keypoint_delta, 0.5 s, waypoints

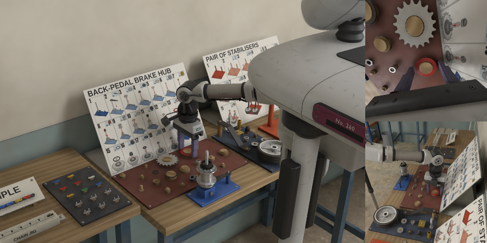R 22 927 1542, 0 100 0, -62 0 78, 63. Camera 948, 0 47 88, 100 -1 0

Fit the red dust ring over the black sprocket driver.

R499500500489500513511500487
